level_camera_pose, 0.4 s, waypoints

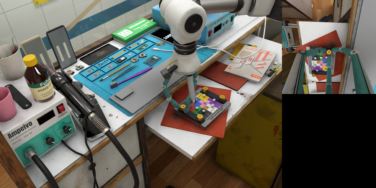R 85 585 612, 0 100 0, -28 0 96, 23, tips 0 -18 200, 16 9 199, -15 9 199. Base. Camera 1339, -5 65 76, 100 8 0
R521646403500600500472500596023t500500500i500500500m500500500 B500500500

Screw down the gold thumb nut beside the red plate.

R521646403500600500402500519023
